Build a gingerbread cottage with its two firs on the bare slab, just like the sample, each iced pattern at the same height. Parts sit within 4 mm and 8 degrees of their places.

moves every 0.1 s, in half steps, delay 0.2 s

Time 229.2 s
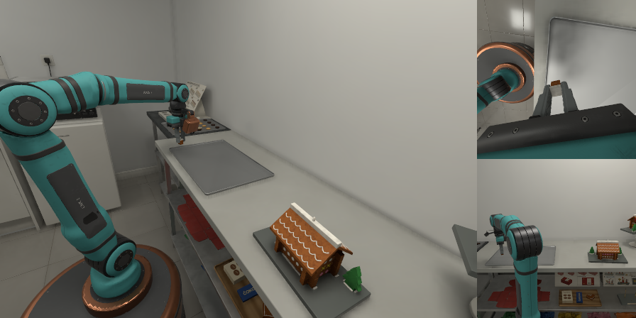C525 R436597496500600501562500579020

R590478380499510498500
R590478380499510498500
R591478379499510498500
R591478379497510497500
R590478379497510497500
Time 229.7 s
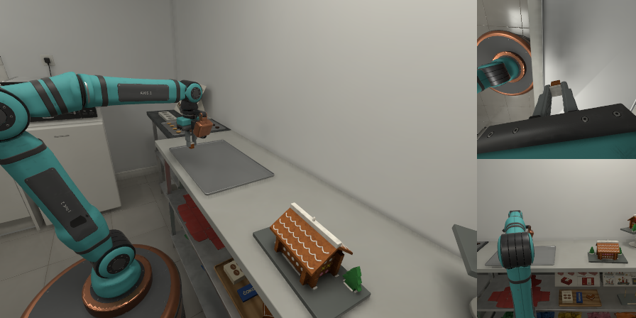C525 R454592472499600501567499574020

R590478380497508497500
R591478381499508499500
R591478379497508500500
R591478379497510500500
R591478380496510499500
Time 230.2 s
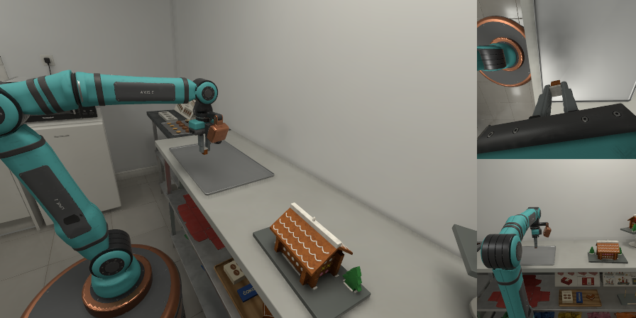C525 R473587448500600501572499570020

R591480380497510497500
R591478380497510497500
R592480378499510499500
R592478378498508499500
R591480378498508499500
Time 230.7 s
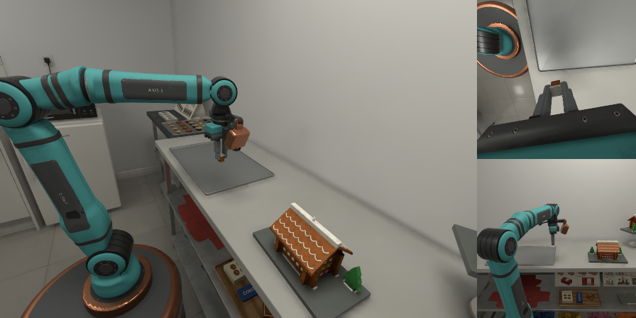C525 R491583424500600501576499565020

R590478380498508499500
R591480380497510500500
R591480380497510500500
R591480380497510500500
R590480380498510499500
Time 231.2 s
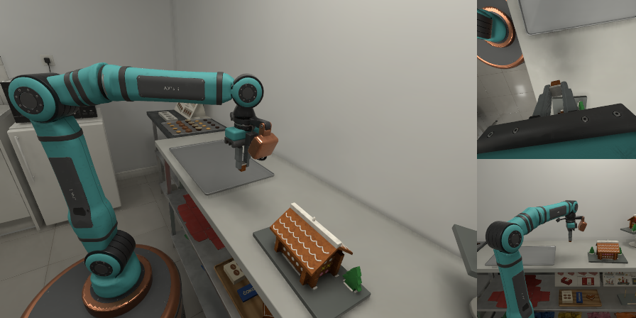C525 R510579399500600501580499560020

R590480380498508499500
R590480380498508499500
R590480380498508499500
R591482380498510499500
R588484381498510499500
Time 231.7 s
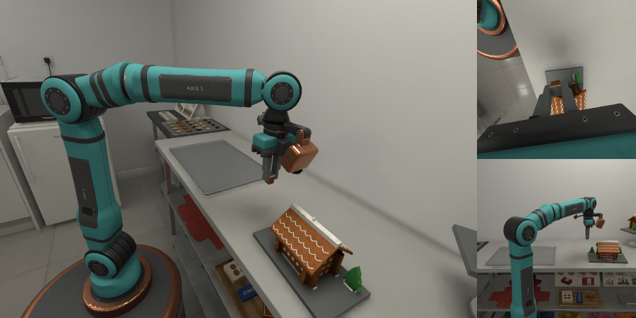C525 R529575375500600500584500555020

R586492384500512500500
R577502395500510500500
R560518421500508500500
R534528451498506499500
R515522476
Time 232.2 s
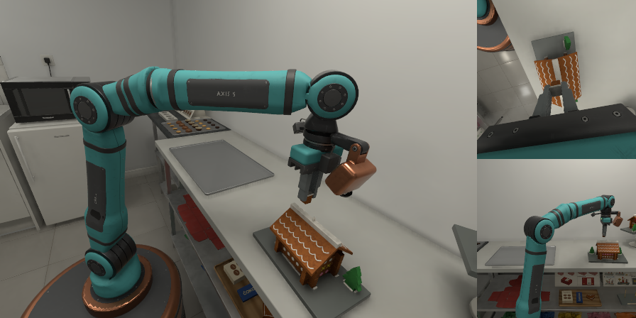C525 R547573352500600501588500548020

R503512490
hold
hold
hold
hold
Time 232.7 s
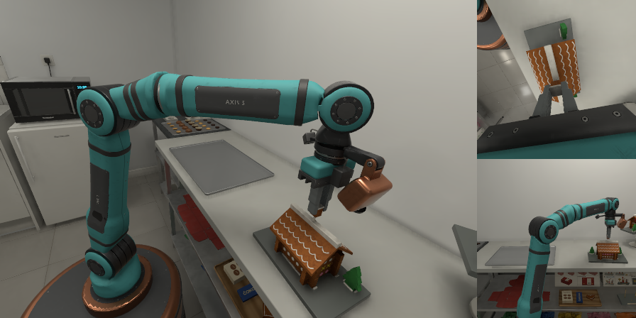C525 R550577347500600500589500546020

hold
hold
R495496502
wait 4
R498504499504500502500
R498510499505500503500
R499516497505500503500
R498516499504500502500
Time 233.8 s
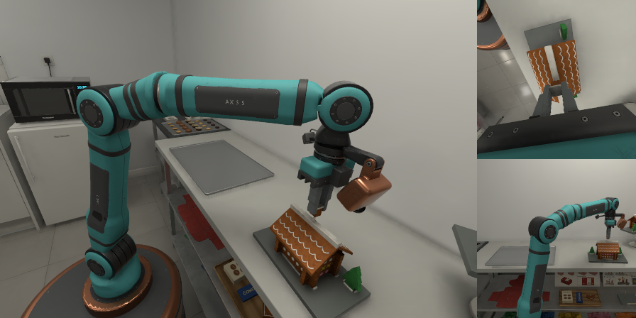C525 R550577348500600500589500546020

R496516498
R496514500
hold
R497504501
hold
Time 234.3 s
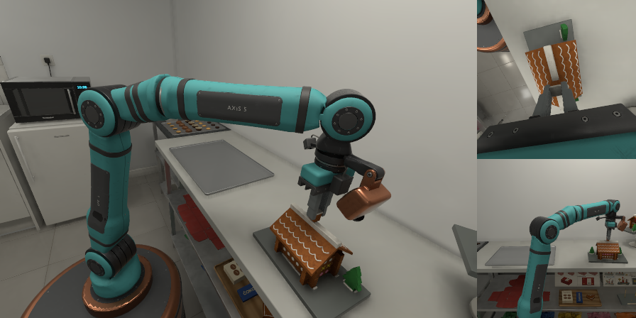C525 R550581347499600503589500546020

hold
R498498499500500500513
hold
hold
hold
R496492500
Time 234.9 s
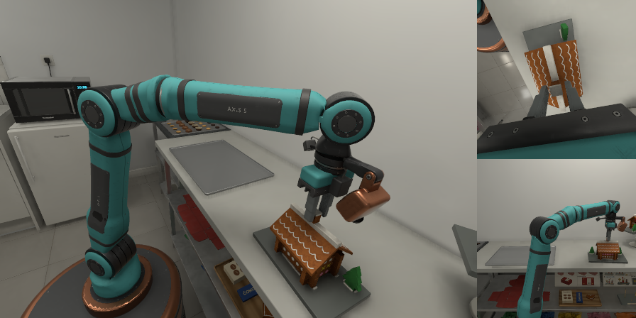C525 R550582348498600503589500546033

R496470498496500498500
R494444499495500497500
R472422506
R445414514497500496540
R423424523499500497540
R414440527499500497540
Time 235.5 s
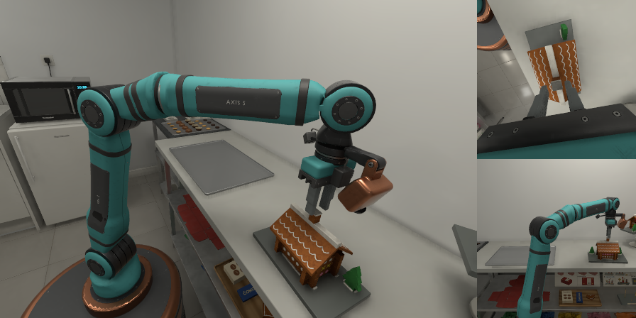C525 R550575348499600501589500546033

R427460523500500500521
R447474515
R469484508
R485492503
hold
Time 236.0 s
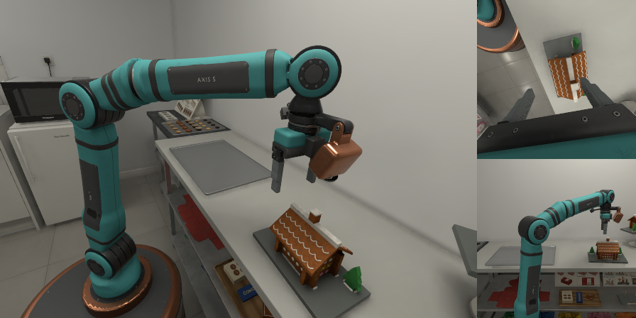C525 R535563352501600500589499546090

hold
hold
hold
hold
hold
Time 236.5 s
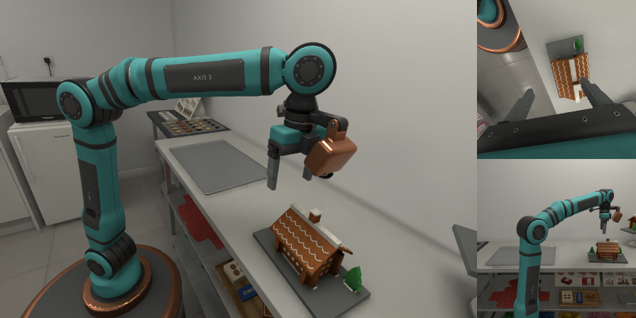C525 R534563353500600500589500546090

hold
hold
hold
hold
hold
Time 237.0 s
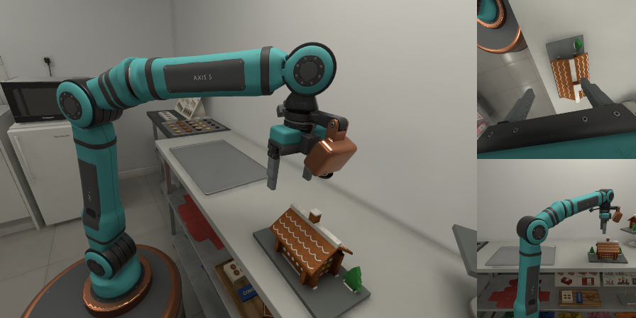C525 R534563353500600500589500546090

done
